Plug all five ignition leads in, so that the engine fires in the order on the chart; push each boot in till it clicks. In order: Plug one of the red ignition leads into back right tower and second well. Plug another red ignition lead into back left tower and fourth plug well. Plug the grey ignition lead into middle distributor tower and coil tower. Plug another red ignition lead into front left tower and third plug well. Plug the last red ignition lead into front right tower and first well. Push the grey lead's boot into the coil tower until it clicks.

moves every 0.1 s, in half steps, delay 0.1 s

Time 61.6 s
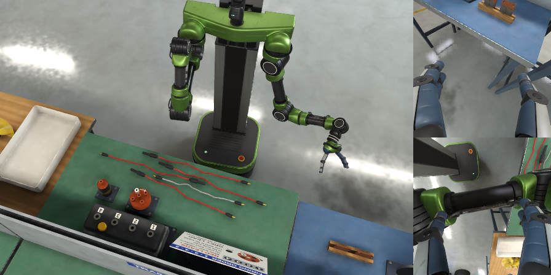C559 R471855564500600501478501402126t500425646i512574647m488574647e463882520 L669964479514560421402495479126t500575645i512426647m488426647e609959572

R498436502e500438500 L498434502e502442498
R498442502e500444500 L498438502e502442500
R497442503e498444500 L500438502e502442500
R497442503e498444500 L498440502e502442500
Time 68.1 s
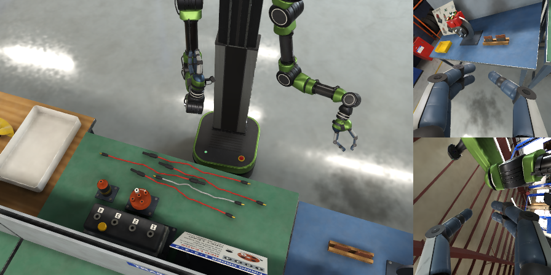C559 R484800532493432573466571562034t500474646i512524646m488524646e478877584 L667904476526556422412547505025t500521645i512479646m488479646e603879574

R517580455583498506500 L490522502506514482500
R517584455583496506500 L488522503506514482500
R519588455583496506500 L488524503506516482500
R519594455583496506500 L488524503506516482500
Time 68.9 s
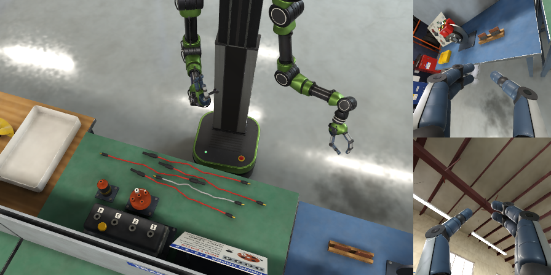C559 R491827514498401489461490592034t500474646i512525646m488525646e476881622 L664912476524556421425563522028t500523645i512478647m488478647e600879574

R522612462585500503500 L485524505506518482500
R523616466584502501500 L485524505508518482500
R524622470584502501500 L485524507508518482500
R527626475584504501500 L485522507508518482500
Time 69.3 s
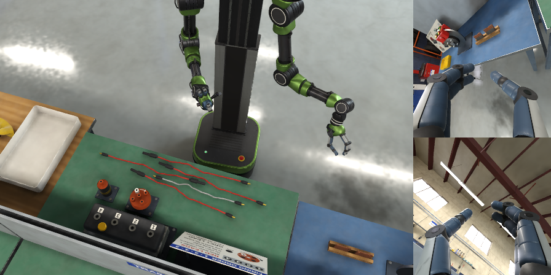C559 R495845506500416445461450577034t500474646i512525646m488525646e473878635 L662916476522557421435569531028t500523645i512478647m488478647e599879575

R529630481584506501500 L485522507507518484500
R530632487584510501500 L485522507507520484500
R531634493585512503500 L486524509509520484500
R535634500585514503500 L484524510509520484500
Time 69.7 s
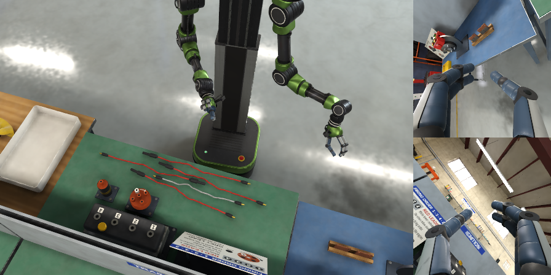C559 R499867502498450414464420548034t500474646i512525646m488525646e468877640 L660920477520558421445573540028t500523645i512478647m488478647e598880575

R539636508585516503500 L484524510509520484500
R541634519583518504500 L484524510509520484500
R542630530583520504500 L484524512509520484500
R541620538579522505500 L484524512509522486500
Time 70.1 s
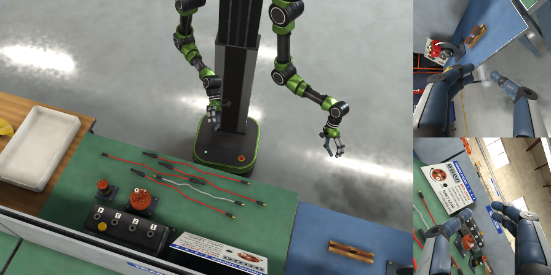C559 R505890501491493401468406510034t500474646i512525646m488525646e465878635 L658924479516561422457575550028t500523645i512478647m488478647e597880576

R540608542573524506500 L482524512509522486500
R536594543567522507500 L485524514511522485500
R532580544561520507500 L483524514511522485500
R530570542555518508500 L483522514511522485500
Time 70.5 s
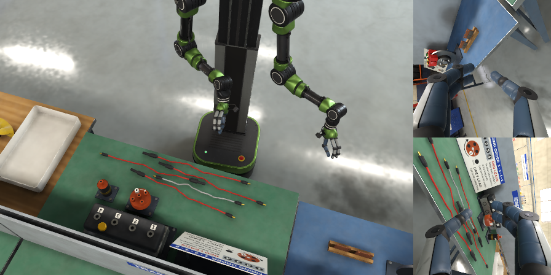C559 R511909507478532408470408475034t500474646i512525646m488525646e468880625 L655929480512563424470576558028t500523645i512478647m488478647e596880576

R526562541549518507500 L483522516509522486500
R523558540543516507500 L483522516509522486500
R521554540541514507500 L484524518511522487500
R521550538537512508500 L484524518511524487500
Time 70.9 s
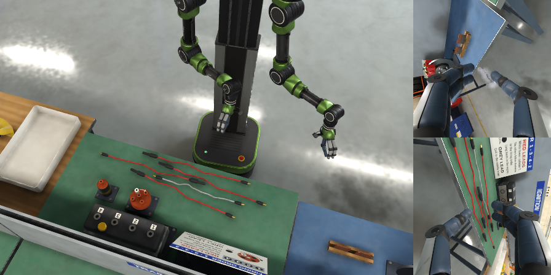C559 R515920514468555423470417453034t500474646i512525646m488525646e474881616 L653933482508567426483574565028t500523645i512478647m488478647e594880577

R521546536534510507500 L484524518511524487500
R518546535532510507500 L484524518511524487500
R514546534530508508500 L482522518511524487500
R514546534528508506500 L482522520511524487500
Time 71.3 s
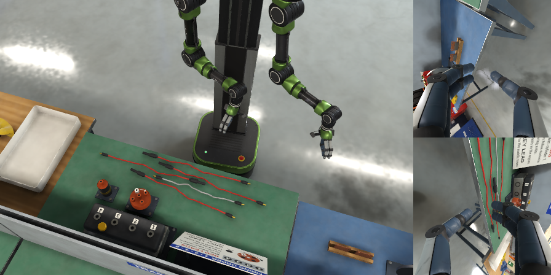C559 R519929520461567437470426440034t500474646i512525646m488525646e479881610 L650937485503571430497570571028t500523645i512478647m488478647e593881578

R512546534526506506500 L482522522511524487500
R509544533524506507500 L484522522512524489500
R507544533524506507500 L484522522514524489500
R507544531522506505500 L484522522514524489500
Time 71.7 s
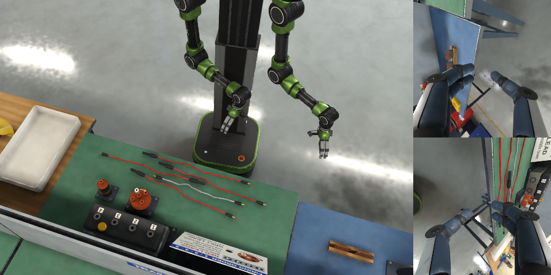C559 R521937526455574449471434431034t500474646i512525646m488525646e483881606 L647941488499576435512565575028t500523645i512478647m488478647e592881579

R505544532522506505500 L484522522514524489500
R502538528517506504500 L488518521510520492500
R501528522513504503500 L491512516509516494500
R500518516 L494506512
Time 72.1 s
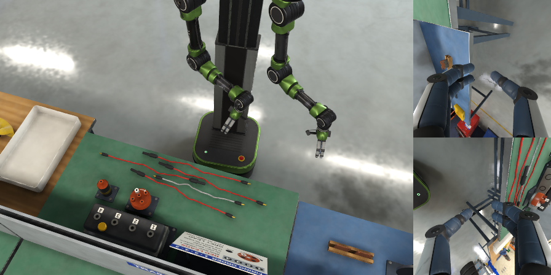C559 R522944530451577459471442424034t500474646i512525646m488525646e486881603 L645945491495580441525558577028t500523645i512478647m488478647e591881579

hold
hold
hold
hold
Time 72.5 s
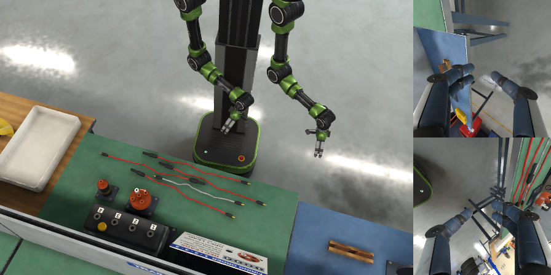C559 R522946532450578462470444423034t500474646i512525646m488525646e486881602 L645946492494582443529556577028t500523645i512478647m488478647e591881579

hold
hold
R498498502 L497496503
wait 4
B503497499
B509492498
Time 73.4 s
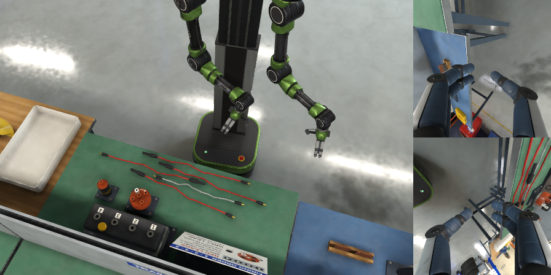C559 R522946532450578462470444423034t500474646i512525646m488525646e486881602 L644946492494582443529556577028t500523645i512478647m488478647e591881580

B516485498
L494496499500500498500 B522479497
B528473495
B534468493
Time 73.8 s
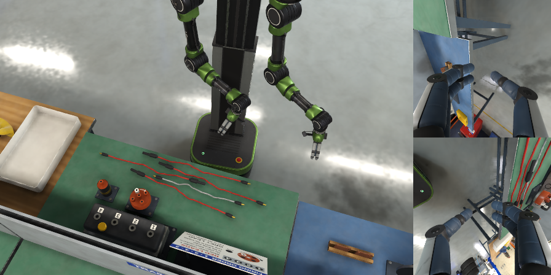C559 R515946529450578462470444423034t500474646i512525646m488525646e479881598 L638946488493582443529557577028t500524645i512478647m488478647e584881575

B539464493
B543460493
B546456492
B550453491
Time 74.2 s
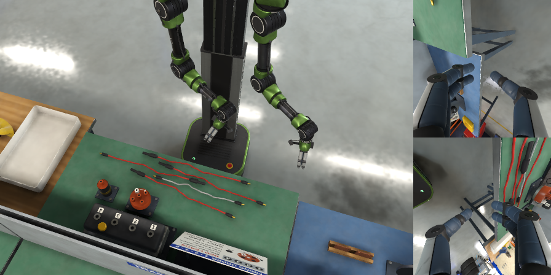C559 R492946515449578464468444424034t500474646i512525646m488525646e456881584 L614946472493582443532556576028t500524645i512478647m488478647e560881558

B552451491
B553450491
B553449490
B554449490
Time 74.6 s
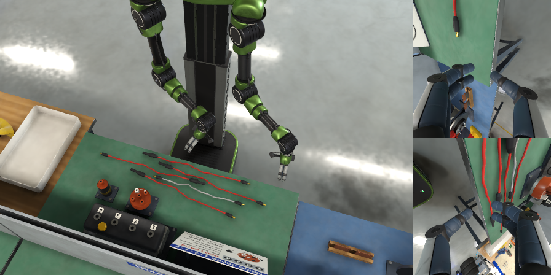C559 R465946499448578465466444424034t500474646i512525646m488525646e430881569 L585946453491582443534556576028t500524645i512478647m488478647e533881541

B553450490
B551452491
B547455492
R499498504 B544458492
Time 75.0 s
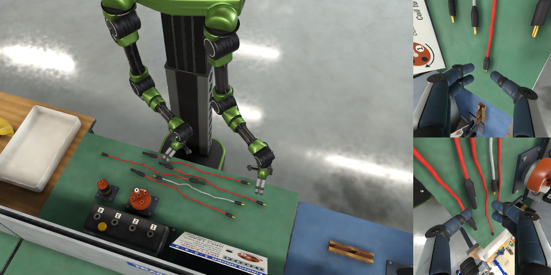C559 R440946486447578466464444425034t500474646i512525646m488525646e410881559 L559946437490582443536556575028t500523645i512478647m488478647e513881528

B540462493
B536467494
B530472495
B524478495
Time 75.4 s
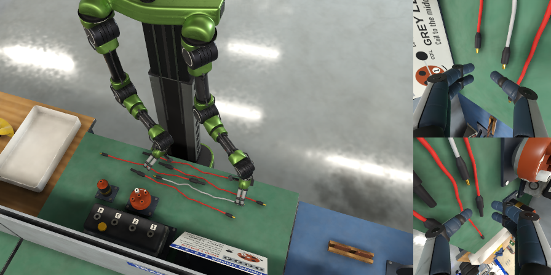C559 R416946474447578468463444426034t500474646i512525646m488525646e386881547 L534946422489582443537556574028t500523645i512478647m488478647e488881514

B517484497
B511490498
hold
hold
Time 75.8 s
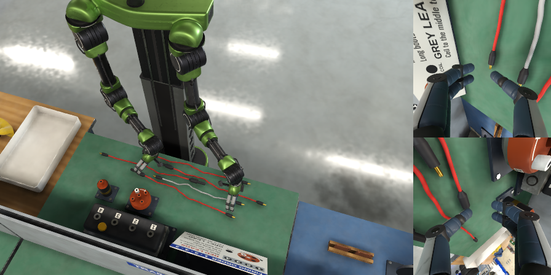C559 R407946470447578468462444426034t500474646i512525646m488525646e380881544 L525946417488582444538556574028t500523645i512478647m488478647e482881510

hold
R499514504511500494500 L495516493511500496500
R496532506524500490500 L488532485524500490500
R492546507533500484500 L482544479533500484500
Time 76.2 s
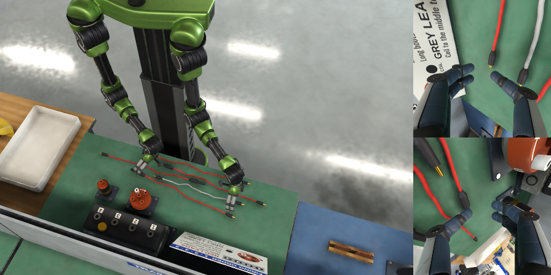C559 R408946471447579469462445426034t500474646i512525646m488525646e380881544 L526946418488582444538556574028t500524645i512478647m488478647e482881510

R494548506537500483500 L485546480537500483500
R494548508537500483500 L488546485537502483500
R498544505537500483500 L493542492538502483500
R498540505537500483500 L494538496537502483500
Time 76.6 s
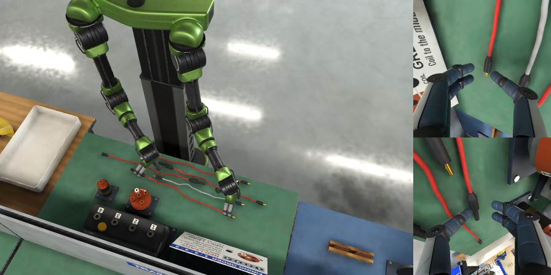C559 R407954472454587484458463417034t500474646i512525646m488525646e382879538 L523954414495592461542537583028t500524645i512478647m488478647e485879500

R497536503535500484500 L495534498535500484500
R498528501525500487500 L495526498525500487500
R498522501 L496520499
hold
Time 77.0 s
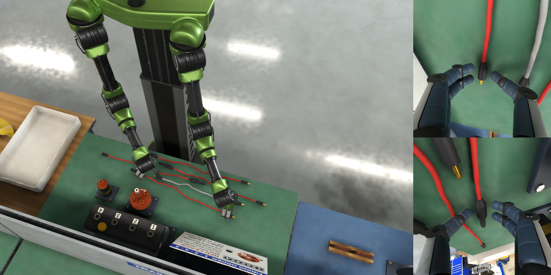C559 R407960473461592502456483412034t500474646i512525646m488525646e385877529 L523960414504598479545517588028t500524645i512478647m488478647e487876488

R499506503502500499500 L499504504
hold
hold
Lt500502501
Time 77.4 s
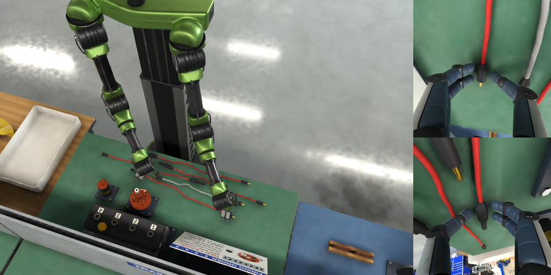C559 R407961473463593504455486411033t500475645i512525646m488525646e385876527 L523961414505598482545514588027t500522645i512478647m488478647e487875486

Lt500503501
L496500501t500503502
Rt500498501 L495498504
L495498504t500503502
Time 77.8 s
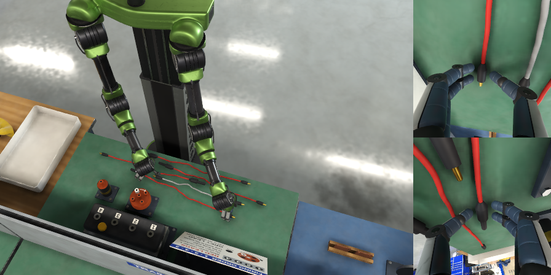C559 R407961473463593505455487411033t500475645i512525646m488525646e385876527 L523961414505598482545514588027t500522645i512478647m488478647e487875486

L495502504t500503501
L495506504
Rt500497501 Lt500503500
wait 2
Lt500504501
hold
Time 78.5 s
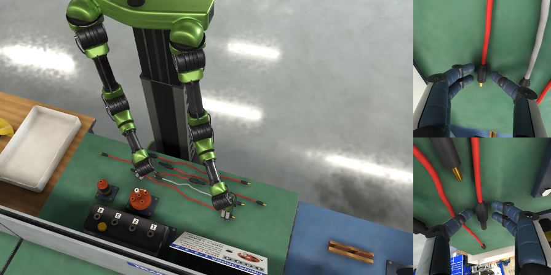C559 R407961473463593505456487411033t500475645i512525646m488525646e385876527 L523961414506598482545514588028t500523645i512478647m488478647e487875486

Rt500502501i500496500m500496500 Lt500498501i500504500m500504500
Rt500504500 Lt500496500i500505500m500505500
Rt500505500i500495500m500495500 Lt500496500i500505500m500505500
Rt500505500i500495500m500495500 Lt500495500i500505500m500505500
Rt500505500i500495500m500495500 Lt500496500i500505500m500505500
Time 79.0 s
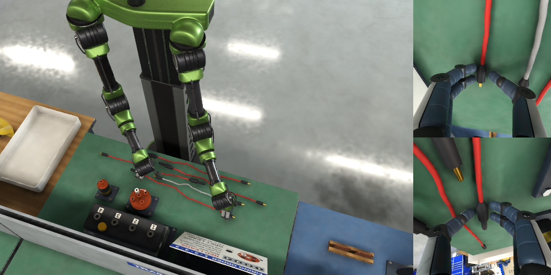C559 R407962473463593505456487411025t500478645i512520646m488520646e385876527 L523961414505598482545514588020t500520645i512483647m488483647e487875486

Rt500504500i500495500m500495500 Lt500496500i500505500m500505500
Rt500504500i500495500m500495500 Lt500496501i500505500m500505500
Rt500499500i500501500m500495500 Lt500501501i500501500m500501500
Rt500510496i500492497m500493497 Lt500491496i500508496m500508496
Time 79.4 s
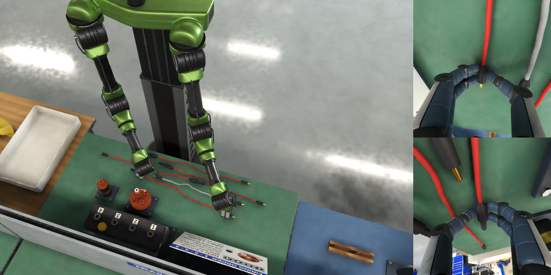C559 R407962473463593505455487411018t500481645i512517647m488516647e385876527 L522961414505598482545514588012t500516646i512487647m488486647e487875486

Rt500520491i500484493m500485493 Lt500481490i500516492m500517492
Rt500528486i500477490m500479490 L499500503t500474485i500522489m500522489
R499494504494500502500 L498494505495500504500
R503484503487500506500t500526487 L498484505489500506500t500476487
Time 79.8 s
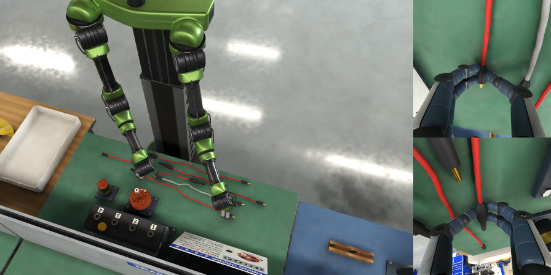C559 R407962473462593505455486411015t500483644i512516646m488514646e385876527 L522962414505598482545514588008t500513643i512488646m488488646e487875486

R508468504477500512500t500523489i500480492m500481492 L498468507477500512500t500482491i500518492m500518492
R510452503465500516500t500517492i500485494m500486494 L497452510467500516500t500484493i500516493m500516493
R512442504460500520500 L496442514460498520500
R512442504458500521500t500518493 L496440512458498521500t500484493
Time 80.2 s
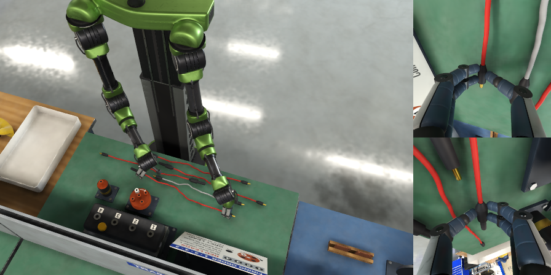C559 R408957472457590493457472414015t500483644i512516646m488515646e384878532 L522957414499595470544527586009t500514644i512488646m488488646e486877493

R510456503469500515500 L497454510469500515500
L498474505482500508500
hold
hold
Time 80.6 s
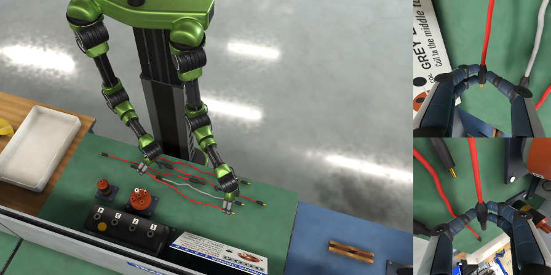C559 R410950472450584479460456420015t500483644i512516646m488515646e382880539 L521950415492589455541544580009t500514644i512488646m488488646e483880504

hold
L499498503
hold
hold
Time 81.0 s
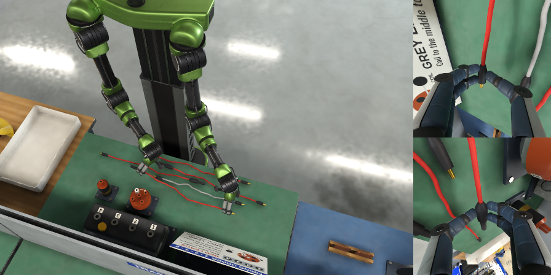C559 R410950472450584479460455420015t500483644i512516646m488515646e382880539 L521950415492589455540544580009t500514644i512488646m488488646e483880504

R498498505 L497498503
hold
hold
hold
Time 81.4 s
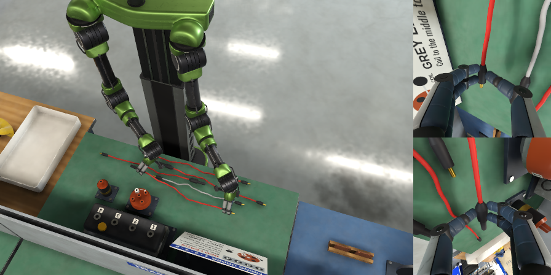C559 R410950472450584479460455420015t500483644i512516646m488515646e382880540 L521950415492589455540545580009t500514644i512488646m488488646e483880504

hold
hold
hold
hold
R499500503
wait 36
Lt500485494
hold
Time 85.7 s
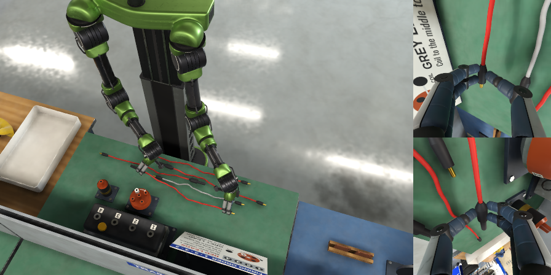C559 R409950472450584479460456420015t500483644i512516646m488515646e382880540 L521950415492589455540544580009t500514644i512488646m488488646e483880504

hold
hold
hold
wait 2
R497476499495502493500 L495478504499498509500
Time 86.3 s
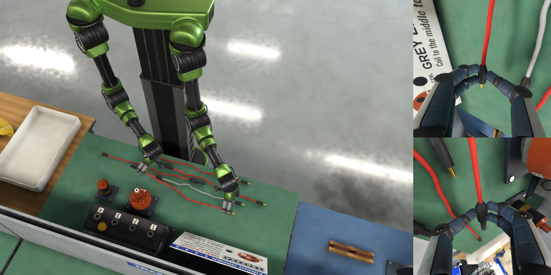C559 R409950472450584479460456420015t500483644i512516646m488515646e382880540 L521950415492589455540544580009t500514644i512488646m488488646e483880504

R494454494488504485500 L491460505496496518500
R487430481481506475500 L479446505493492530500
R478420467474508469500 L465444508495490540500
R475416452471508464500 L448452509497490546500
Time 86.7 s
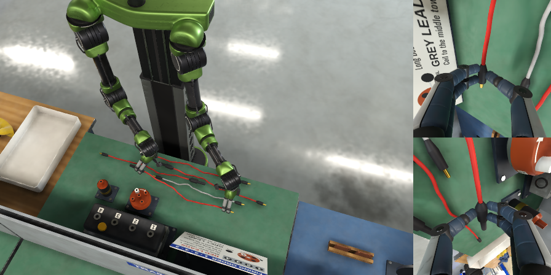C559 R409943470457586474454454424015t500483644i512516646m488515646e379880543 L519945415484587453533550580009t500514644i512488646m488488646e484880505

R473416440470508462500 L434460510498488549500
R475420428469508460500t500520491i500482492m500483493 L422468512498488549500
R478422419469510460500t500523489i500480491m500481492 L408474515499488551500
R481426409467510460500t500525487i500478489m500479490 L394480518501488551500
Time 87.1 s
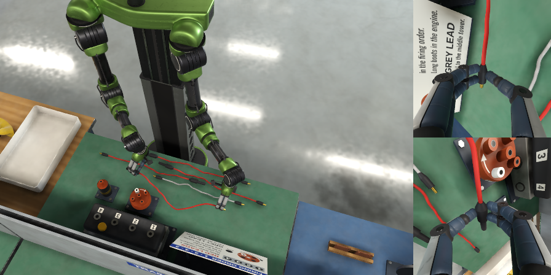C559 R405930460474589462441455433015t500483644i512516646m488514646e375881548 L508939416466579450513557581009t500514644i512488646m488488646e484880506

R485430401468510462500i500478490 L381482522502488550500t500483492i500517492m500516493
R489432394468508462500t500525488 L369484526504488549500t500480491i500519491m500518492
R493434388468508462500 L364482530504488549500t500477488i500521489m500520490
R494440386471508464500 L361480533504490549500t500476488i500522489m500521490
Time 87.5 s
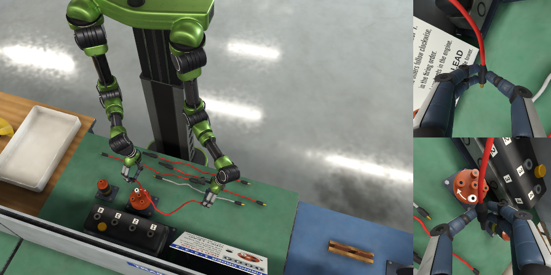C559 R404919443491585448428458444015t500483644i512516646m488514646e375881545 L489936419449568447492557582008t500514644i512488646m488488646e481881511

R497442382471508464500 L360476536506490549500
R497446382471508464500 L361472539508492548500
R500450384471510464500t500522490i500480491m500482492 L364468541509492550500
R500454390471510464500t500525488i500478490m500479491 L368466541509494550500
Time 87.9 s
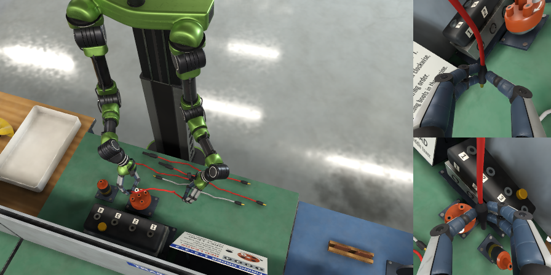C559 R404910424505576436418466454015t500483644i512516646m488514646e375880536 L466932424436555446473549583008t500514644i512488646m488489646e477881519

R501458394471510464500 L373462542511494549500
R500462401469508464500 L378460540511494551500
R502468406469508464500m500479490 L385462540513494550500
R502474413471508464500 L390462538513496550500
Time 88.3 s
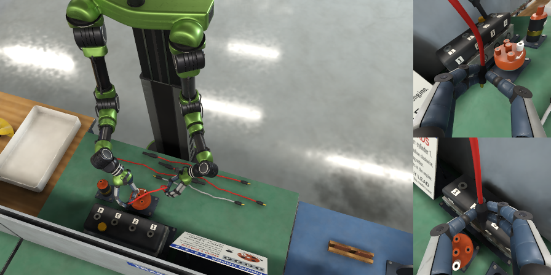C559 R405904406515563424410477463015t500483644i512516646m488514646e374878528 L446926430425540447458535584008t500514644i512488646m488489646e474881527

R502480421471508464500 L392464537513496550500
R502494432471508464500 L392464537513498550500
R501506442471508466500 L394464537513498549500
R500524462478508472500 L407468532512500540500
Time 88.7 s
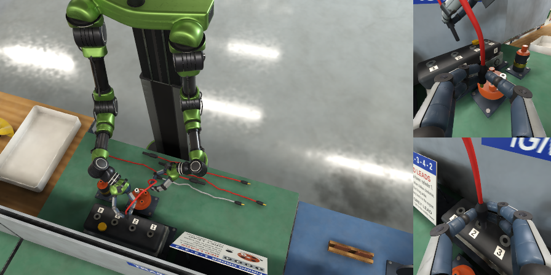C559 R406901391524544414405492470015t500483644i512516646m488514646e373875521 L426919436417520447449513585008t500514644i512488646m488489646e476880534

R499530479482506479500 L427476527509502531500
R497526492 L453484516
Rt500519492i500482492m500483493 L476492510
Rt500516494i500484494m500485494 Lt500482491i500518491m500517492
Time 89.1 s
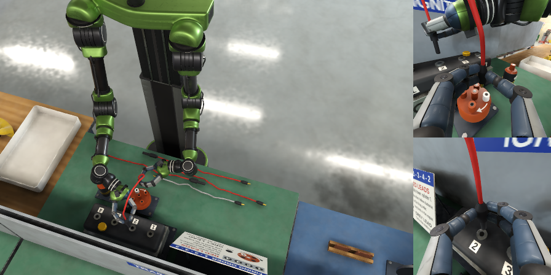C559 R405905388525535410404499473015t500483644i512516646m488514646e373875519 L416915440415511448448503586008t500514644i512488646m488489646e477880535

Lt500484494i500516493m500515494
Rt500517493 Lt500484493
hold
hold
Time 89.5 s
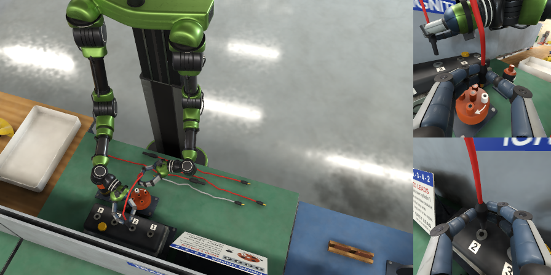C559 R405905388525535410404499473015t500483644i512516646m488514646e373875519 L416915440415510449448503586009t500515644i512488646m488489646e477880535

hold
R503498501 L500500500
hold
hold
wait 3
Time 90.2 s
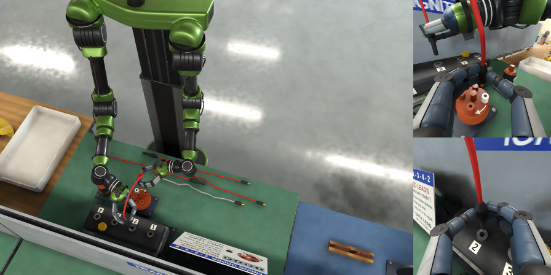C559 R406905388525535410404499473015t500483644i512516646m488514646e373875519 L416915439415510449449503586009t500515644i512488646m488489646e477880534

R504512505502500499500
R509524507504500501500
R509534507506500500500
R509536507
R504528505
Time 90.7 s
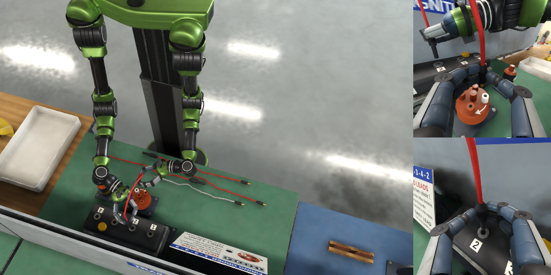C559 R407908389525537411404500473015t500483644i512516646m488514646e373875519 L416915439415510449449503586009t500515644i512488646m488489646e477880534

R502520506503500501500
R501512502
R499510503
R501510502
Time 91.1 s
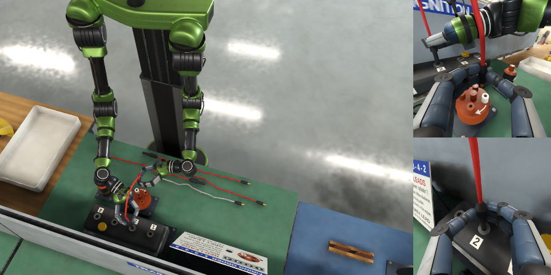C559 R407912389525539411404500473015t500483644i512516646m488514646e373874519 L416915439415510449449503586009t500515644i512488646m488489646e477880534

R499510503
hold
hold
hold
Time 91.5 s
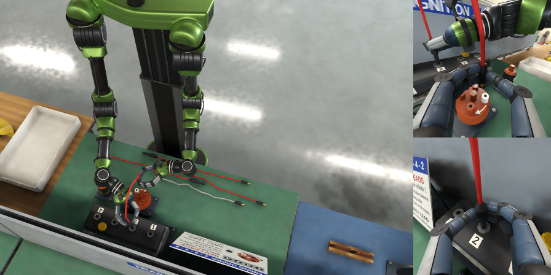C559 R407914389525539411404500473015t500483644i512516646m488514646e373874518 L416915439415510449449503586009t500515644i512488646m488489646e477880535

hold
hold
R501510502
R501522502
